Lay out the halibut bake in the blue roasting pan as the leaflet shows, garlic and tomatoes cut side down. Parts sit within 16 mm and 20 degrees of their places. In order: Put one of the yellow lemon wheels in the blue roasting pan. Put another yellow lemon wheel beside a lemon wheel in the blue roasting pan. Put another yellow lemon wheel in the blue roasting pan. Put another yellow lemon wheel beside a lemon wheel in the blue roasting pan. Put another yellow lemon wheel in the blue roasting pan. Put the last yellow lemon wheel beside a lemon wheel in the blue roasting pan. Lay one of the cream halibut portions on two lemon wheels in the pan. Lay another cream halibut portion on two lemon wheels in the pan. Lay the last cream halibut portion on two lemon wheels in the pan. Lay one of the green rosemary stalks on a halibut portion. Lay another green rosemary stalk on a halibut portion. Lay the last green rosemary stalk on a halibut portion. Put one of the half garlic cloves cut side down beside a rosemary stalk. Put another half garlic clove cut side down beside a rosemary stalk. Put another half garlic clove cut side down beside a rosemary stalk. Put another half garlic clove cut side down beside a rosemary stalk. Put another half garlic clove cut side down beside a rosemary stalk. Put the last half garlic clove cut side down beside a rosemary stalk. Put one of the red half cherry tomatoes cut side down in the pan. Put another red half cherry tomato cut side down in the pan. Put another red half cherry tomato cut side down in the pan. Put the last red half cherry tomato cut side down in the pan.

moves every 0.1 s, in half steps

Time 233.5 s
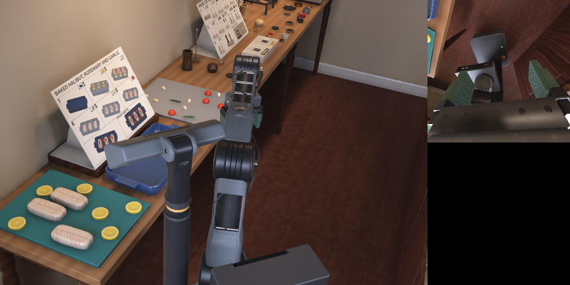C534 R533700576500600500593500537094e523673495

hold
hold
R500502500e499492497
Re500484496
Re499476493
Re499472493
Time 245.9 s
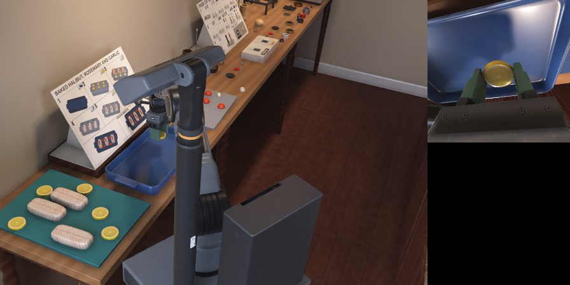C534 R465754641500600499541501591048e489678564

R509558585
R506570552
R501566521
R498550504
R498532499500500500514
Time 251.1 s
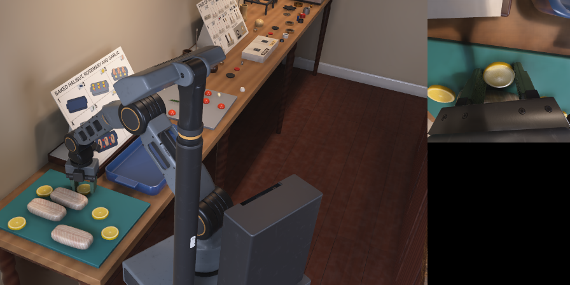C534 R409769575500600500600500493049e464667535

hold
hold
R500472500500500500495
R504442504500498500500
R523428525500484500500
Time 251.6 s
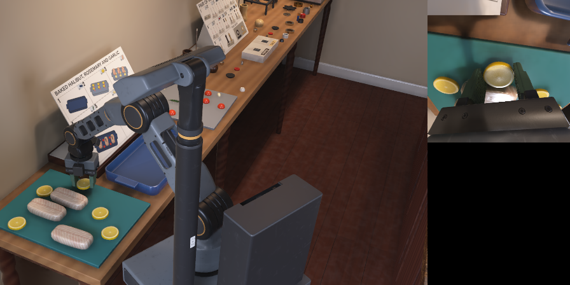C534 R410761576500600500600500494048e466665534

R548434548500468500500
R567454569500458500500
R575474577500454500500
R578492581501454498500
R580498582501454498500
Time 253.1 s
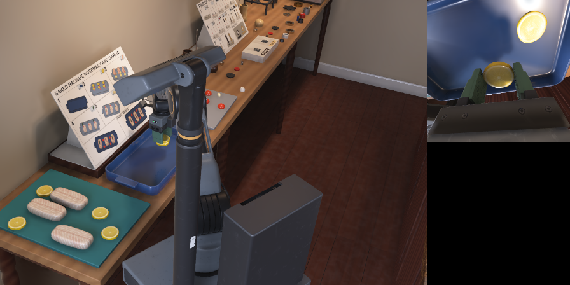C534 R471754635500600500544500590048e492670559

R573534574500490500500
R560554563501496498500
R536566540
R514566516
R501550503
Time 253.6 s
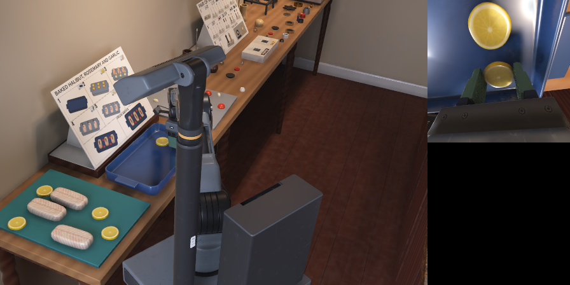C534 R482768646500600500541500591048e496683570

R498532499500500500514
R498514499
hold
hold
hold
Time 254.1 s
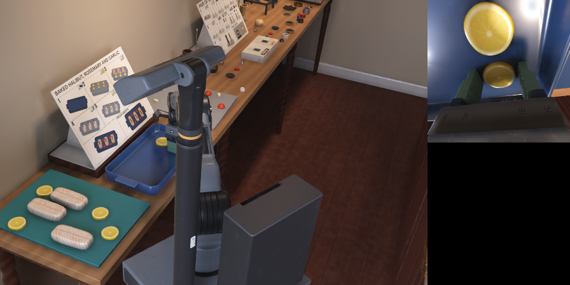C534 R482771646500600500541500591062e496685571

hold
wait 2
R500470500
R497442496500500500506
R487424476
R476428450
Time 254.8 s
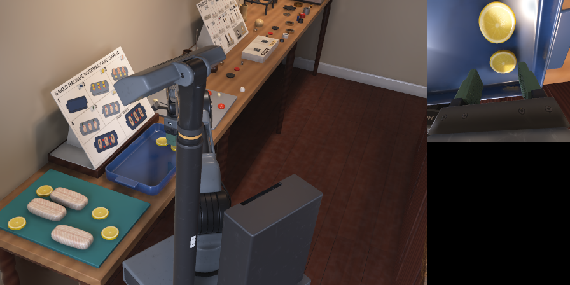C534 R480759643500600500541500591062e496679567

R462446428
R454468413
R449486404
R449494401
R449498401
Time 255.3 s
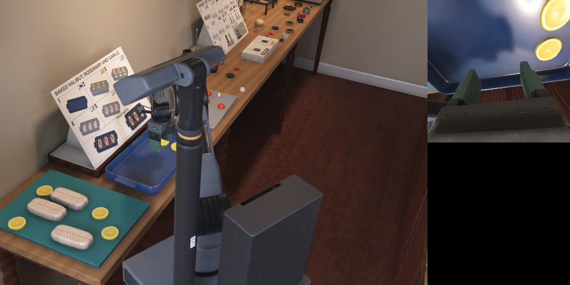C534 R467753620500600500541500591068e492663551

R449500401
R449500401
R450500402
R449500404
R449500404
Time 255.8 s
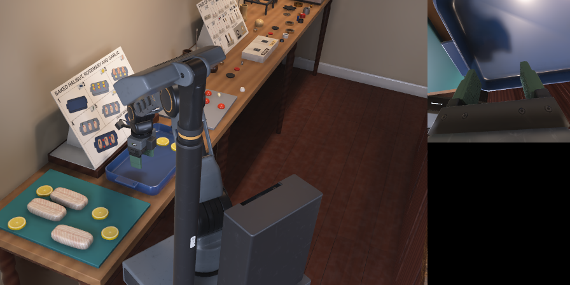C534 R453753594500600500541500591068e489654537

R449500401
R449500401
R449500401
R449502404
R449502404
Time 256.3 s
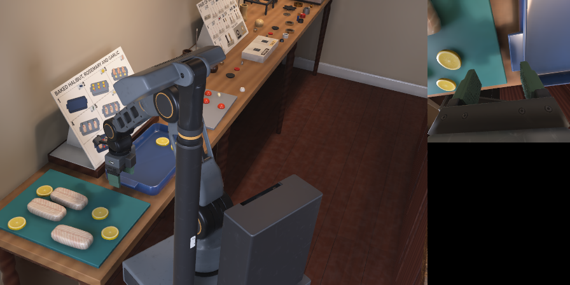C534 R440753569500600500541500591068e487650524

R448504403
R448508403
R451516409
R464532433
R480542463
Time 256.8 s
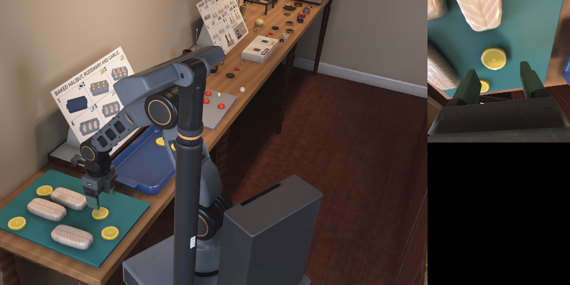C534 R428758548501600500541500591068e483650517

R491532487
R497512496
hold
R500500500
R500504500
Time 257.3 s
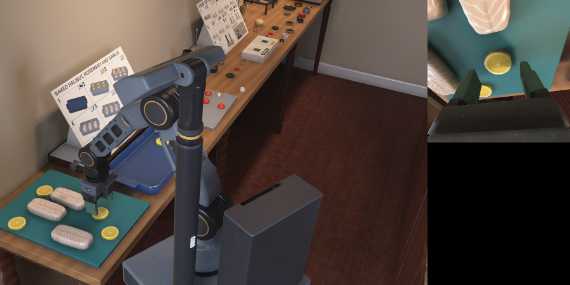C534 R427761547500600500541500591068e480651518

R500522500
R500540500
R500542500
R500530500
R500516500
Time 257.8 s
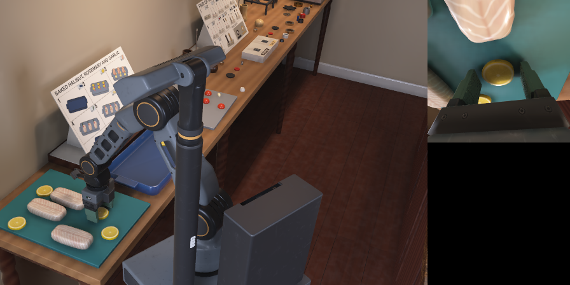C534 R427769547500600500541500591068e475654521

hold
hold
R500498500502500501477
hold
R500500500500500500500
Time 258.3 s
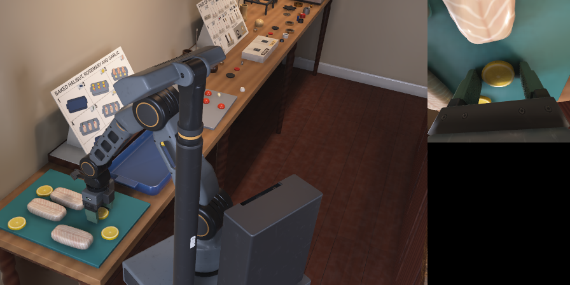C534 R427769547500600500541500591062e475654521

R500500500
hold
hold
hold
hold
R500472500500500500495
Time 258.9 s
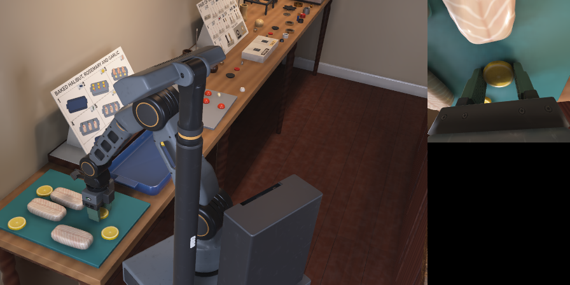C534 R427769547500600500541500591048e475654521

R502444505
R510430529
R520436559
R527454585
R532474598
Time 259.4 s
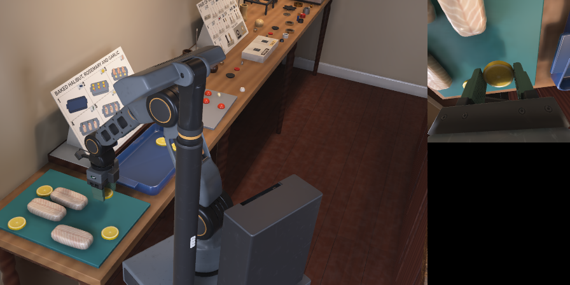C534 R431754557500600500541500591048e484650520

R534490604
R535496604
R535500604
R535502604
R534502606
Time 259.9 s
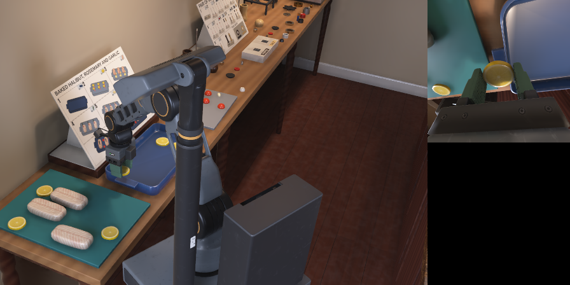C534 R440753584500600499541501591048e485653531

R534502606
R533502605
R534504604
R535510604
R534520602
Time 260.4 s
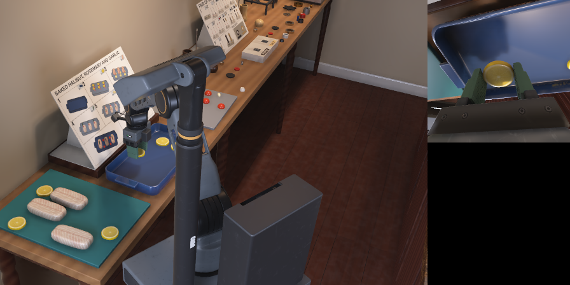C534 R450753611500600500541500591048e485662546

R530540593
R525558577
R514568545
R505564516
R499548502
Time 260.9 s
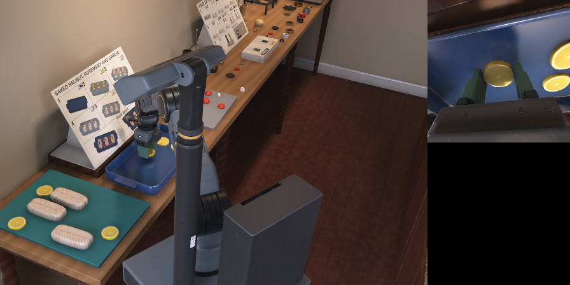C534 R456767627500600500541500591048e484674560

R498530499500500500514
R498514499
hold
hold
hold
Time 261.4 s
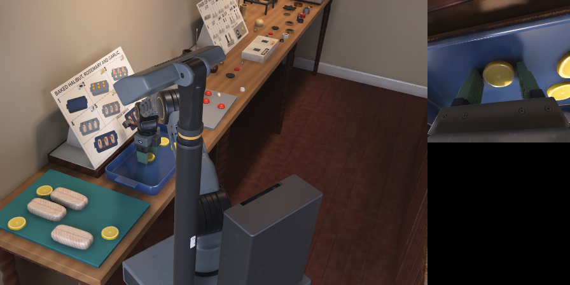C534 R456771627500600500541500591062e484676561

hold
hold
hold
R500472500
R500442496500500500506
R497424474
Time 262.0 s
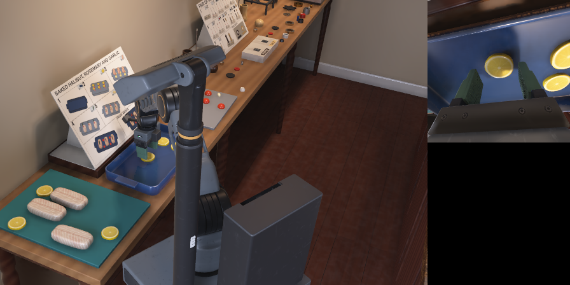C534 R456763626500600500541500591063e485673559

R492428445500496500500
R487444418500494500500
R484466401500494500500
R484486392500496500500
R485496390498496499500
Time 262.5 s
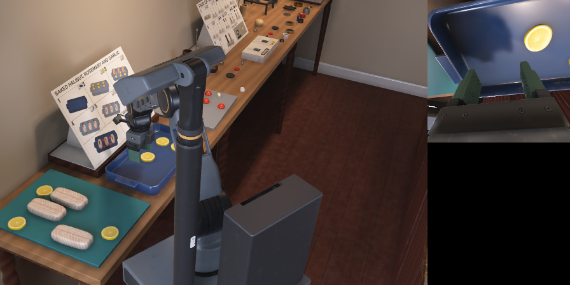C534 R452753603500600501537499593068e487658542

R483500389498494499500
R483500389498494499500
R483500389500494500500
R485500390499494502500
R483500389497494501500
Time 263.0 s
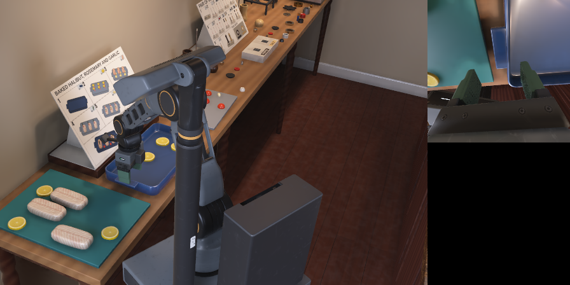C534 R447753574500600501532500595068e490650526

R483500389498496499500
R483500389500496500500
R483500389500494500500
R483502389497494501500
R483504389497494501500
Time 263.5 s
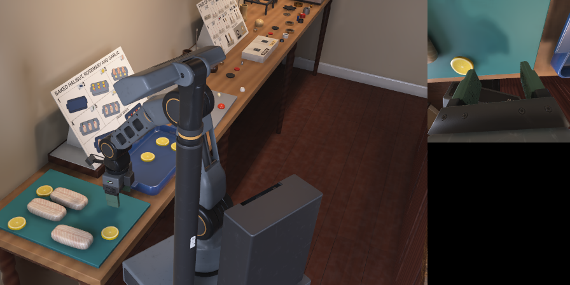C534 R442753545500600500528500596068e494646513

R484510392498494499500
R484516396
R488532425499496502500
R493542456
R497534483
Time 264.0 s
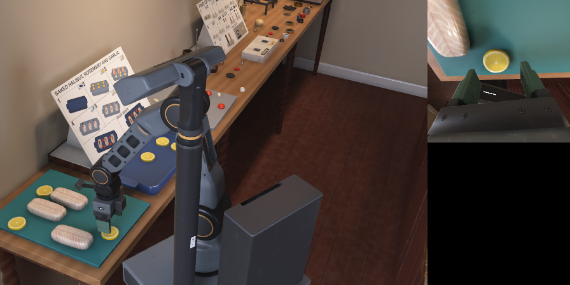C534 R439760526500600501525499597068e493646508

R498514495498500499500
hold
hold
R498522499
R499542497
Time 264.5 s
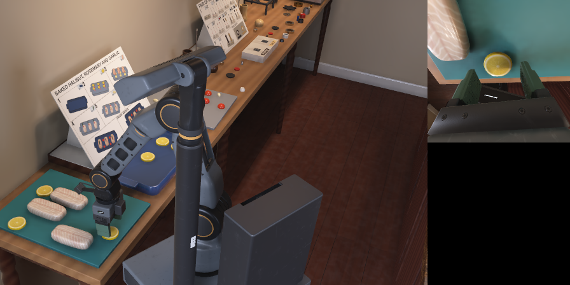C534 R439764526500600500525500597068e490646509

R501544498
R500530500
R500514500
R500504500
hold
